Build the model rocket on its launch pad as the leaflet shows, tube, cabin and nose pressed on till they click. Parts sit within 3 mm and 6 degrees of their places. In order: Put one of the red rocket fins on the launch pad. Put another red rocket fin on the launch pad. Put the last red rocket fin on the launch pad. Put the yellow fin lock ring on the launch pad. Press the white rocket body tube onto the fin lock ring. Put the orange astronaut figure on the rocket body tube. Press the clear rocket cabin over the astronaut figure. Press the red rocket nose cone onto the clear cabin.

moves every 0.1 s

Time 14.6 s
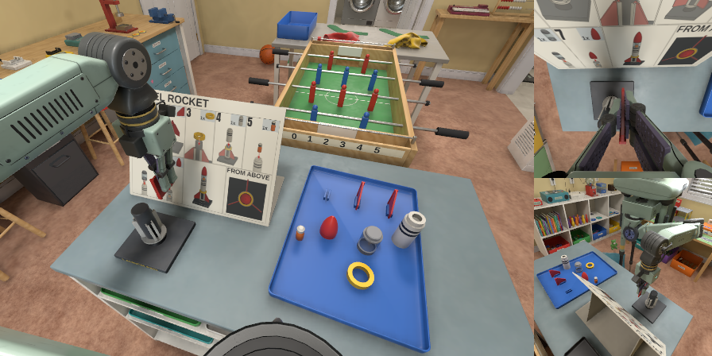C545 R445595343499600500595501470003e417546257 E503545

R500500500
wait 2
R493502498501500499500
R485505497501499499500
R482508499
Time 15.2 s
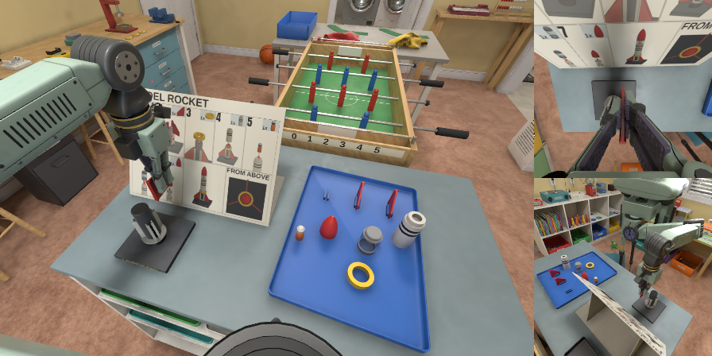C545 R442596342500600501596500471003e417547255 E503545

R484510503
R487511504
R490513502
R494512500
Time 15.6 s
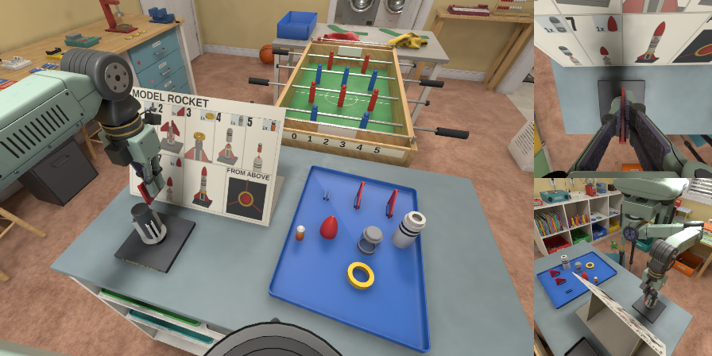C545 R437600343500600501596500471003e416550255 E503545

R497511500
R499509499
R500507499
R500505500
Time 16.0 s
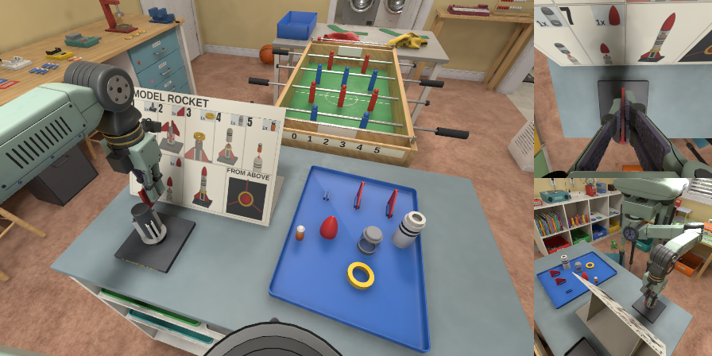C545 R436604343500600501596500471003e415552254 E503545

R500505500
R500504500
R500503500
hold
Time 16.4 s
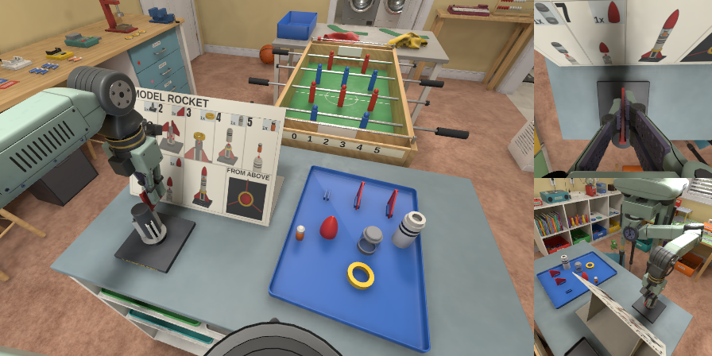C545 R436606343500600501596500471003e415553254 E503545

hold
hold
R500506500
R500514500
R500521500
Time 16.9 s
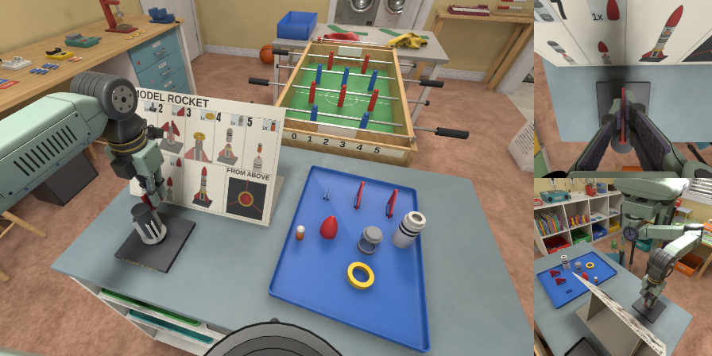C545 R436609343500600501596500471003e414554254 E503545

R500522500
R501521499
R500518500
R500513500
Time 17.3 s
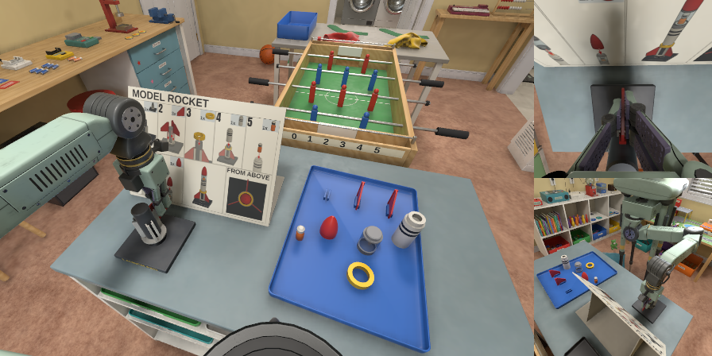C545 R436617343500600501596500471003e413558254 E503545

R500509500
R500504500
R500502500
R500501500
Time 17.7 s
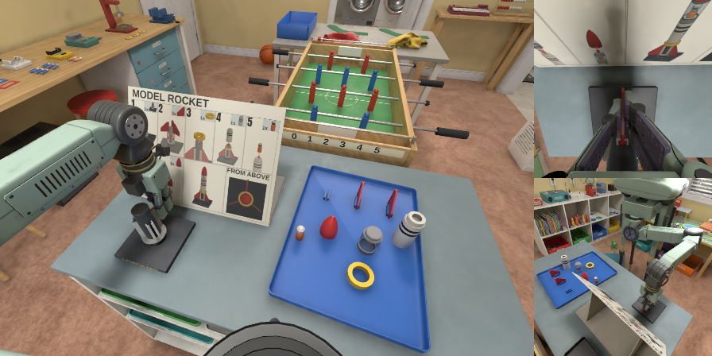C545 R436620343500600501596500471003e413559254 E503545

hold
hold
R500500500500500500516
hold
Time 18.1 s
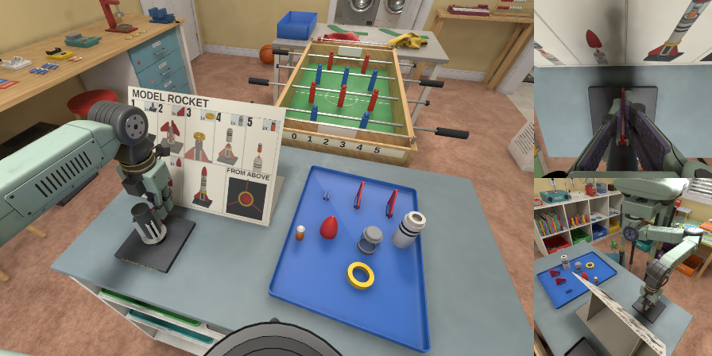C545 R436621343500600501596500471006e413559254 E503545

hold
hold
hold
hold
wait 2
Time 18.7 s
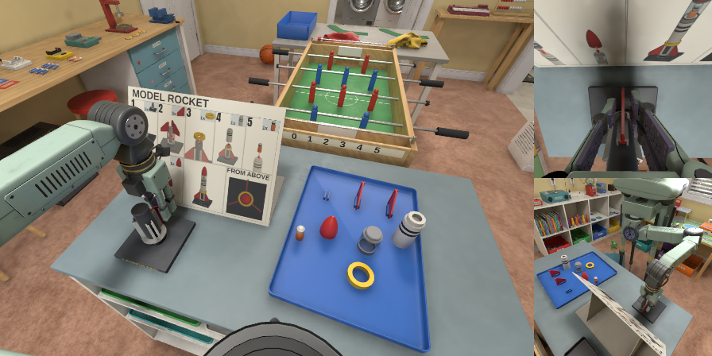C545 R436621343500600501596500471022e413559254 E503545

R500486500500500500506
R500472501
R500460502
R502454502499500500508
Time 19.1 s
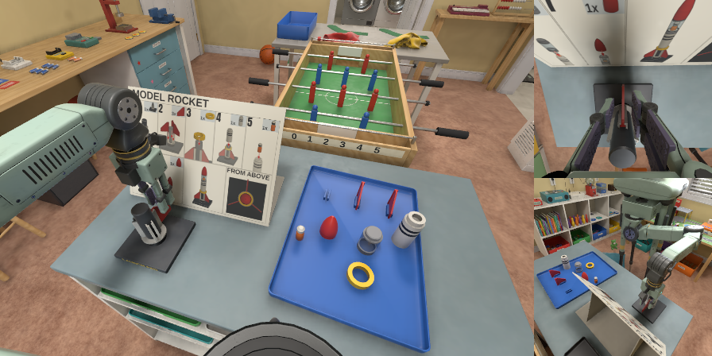C545 R436610343500600502596500471028e414554255 E503545

R508451502
R515454503500501500500
R529465505
R542476506
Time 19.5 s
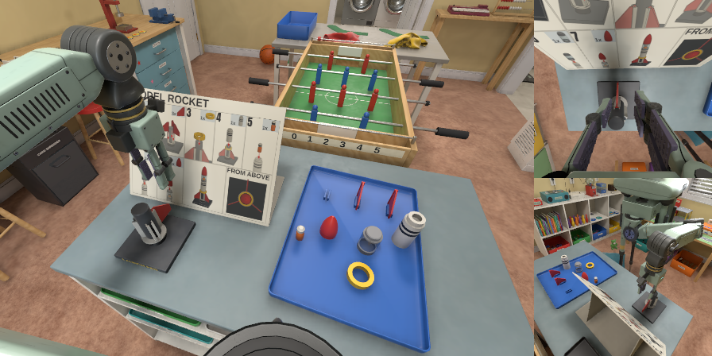C545 R442591345500600501595500470036e418545258 E503545

R550486506499501500500
R552491506e505502529
R551495506e505506531
R552497507
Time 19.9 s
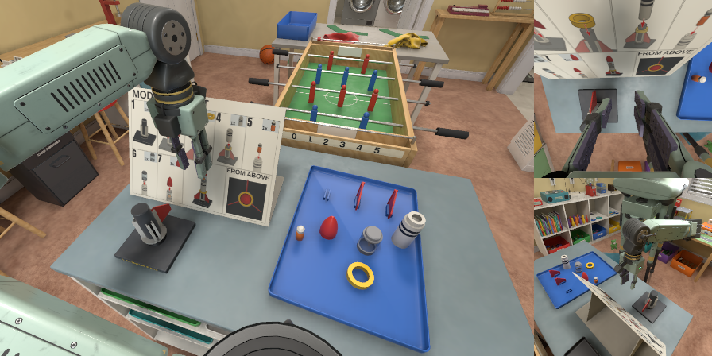C545 R461587347500600501595500469036e421543269 E503545

R553497506
R551498506500501499500
R551499506e514505536
R552499506e516508539
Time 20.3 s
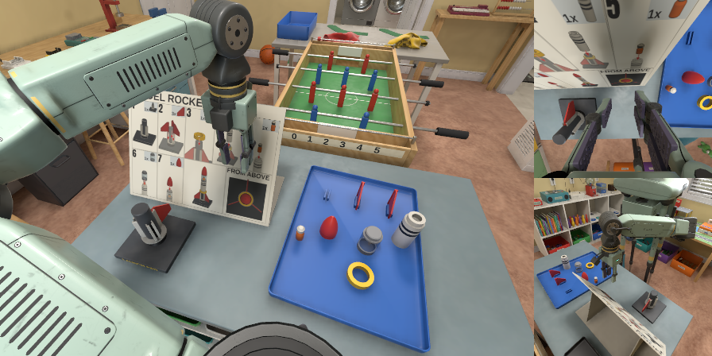C545 R484586350500600500595500469036e428541283 E503545

R552500506
R552500506
R551501506500501500500e525506538
R551502506e527510539
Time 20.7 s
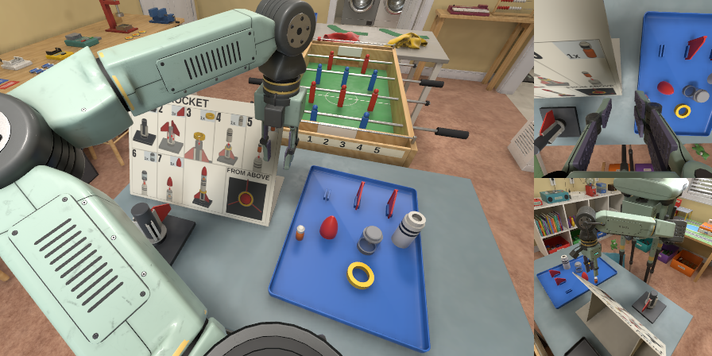C545 R509586352499600500595501468036e438541299 E503545

R552505506
R551506506
R551508506501501499500
R551511506
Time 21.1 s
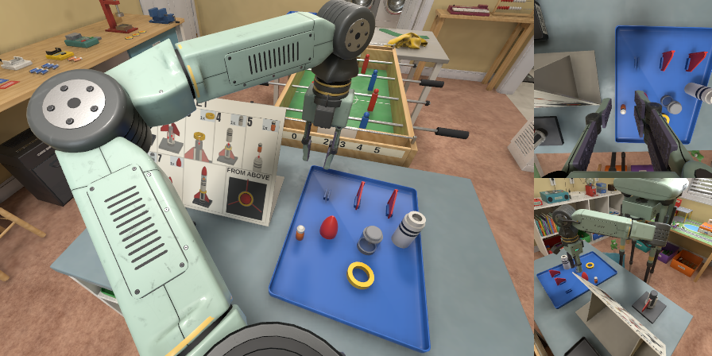C545 R531588355499600500594501467036e453540312 E503545

R549516506500501499500e536506526
R548520506e536521530
R545527505e533526528
R539532505
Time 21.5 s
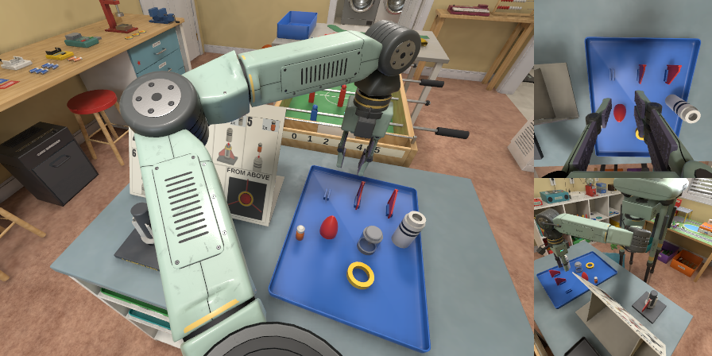C545 R552597357500600499594500466036e468547324 E503545

R533533504501501500500
R526532503
R516528502
R508522502500500499500
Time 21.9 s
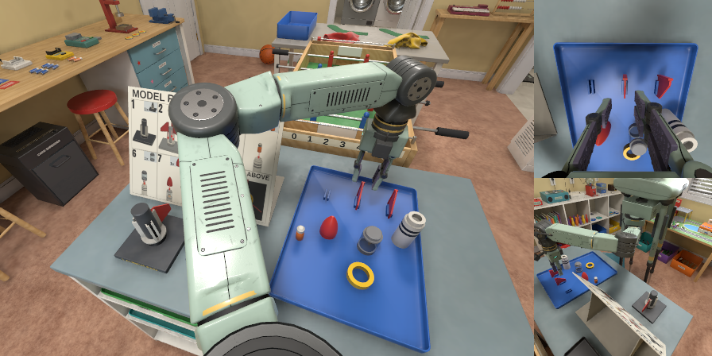C545 R563610358499600500594501466036e478553330 E503545

R502511501
R500504500
hold
hold
